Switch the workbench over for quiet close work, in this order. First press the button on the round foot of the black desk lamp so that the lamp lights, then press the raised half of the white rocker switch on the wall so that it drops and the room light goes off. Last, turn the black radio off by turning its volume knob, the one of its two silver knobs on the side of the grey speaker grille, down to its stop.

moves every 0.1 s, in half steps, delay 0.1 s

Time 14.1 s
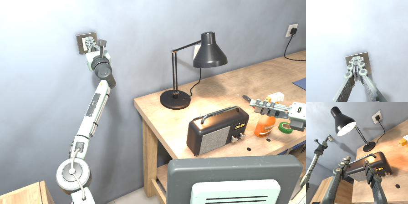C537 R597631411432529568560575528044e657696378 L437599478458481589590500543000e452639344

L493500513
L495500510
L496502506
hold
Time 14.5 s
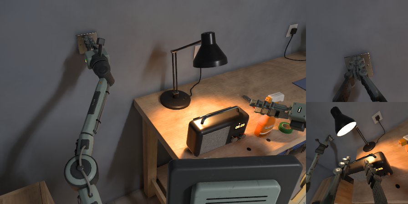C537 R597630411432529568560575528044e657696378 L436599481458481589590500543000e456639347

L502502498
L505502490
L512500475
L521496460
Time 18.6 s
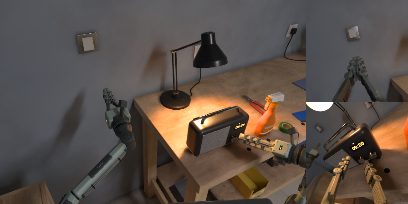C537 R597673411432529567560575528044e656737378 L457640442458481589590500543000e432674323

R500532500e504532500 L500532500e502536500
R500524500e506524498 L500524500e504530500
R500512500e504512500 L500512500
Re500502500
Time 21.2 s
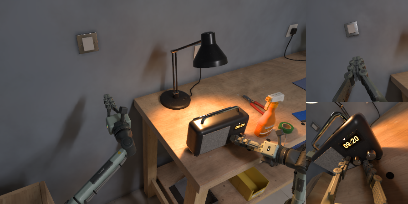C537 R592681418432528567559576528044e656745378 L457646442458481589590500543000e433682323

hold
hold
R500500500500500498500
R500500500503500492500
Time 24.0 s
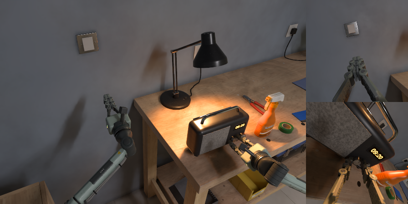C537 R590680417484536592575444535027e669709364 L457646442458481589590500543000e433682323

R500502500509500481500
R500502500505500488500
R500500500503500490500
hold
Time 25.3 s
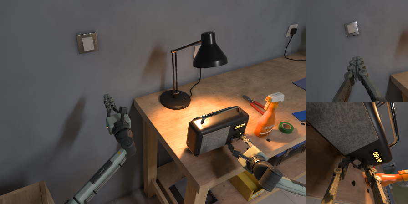C537 R590681417489531594564429530044e669706363 L457646442458481589590500543000e433682323

R502500498
R503498492
R504496480
R509492465
R515486455
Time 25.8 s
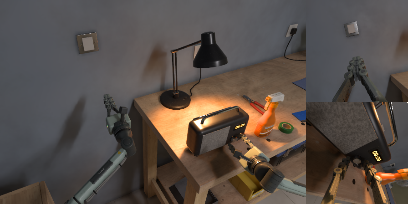C537 R591680415489531594564429530044e669707363 L457646442458481589590500543000e433682323

R518480447
R518480443
R518486443498500500500
R515494453
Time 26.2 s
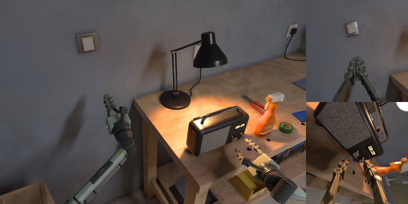C537 R594677404489531595564429530044e670705360 L457646442458481589590500543000e433682323

R510498469498500498500
R505498484
hold
hold
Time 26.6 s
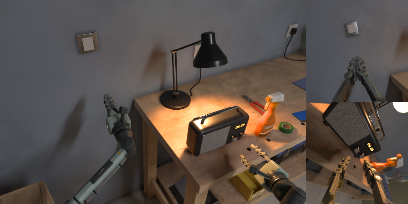C537 R596676396489532594563429531044e671704358 L457646442458481589590500543000e433682323

hold
hold
hold
hold
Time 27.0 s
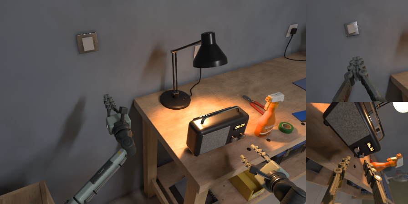C537 R597676396489532594563429531044e671704358 L457646442458481589590500543000e433682323

hold
hold
hold
hold
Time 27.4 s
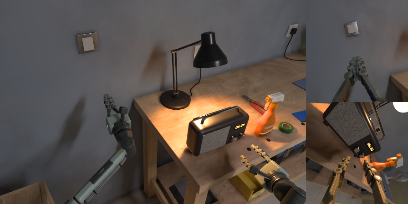C537 R597676396489532594563429531044e671704358 L457646442458481589590500543000e433682323

done
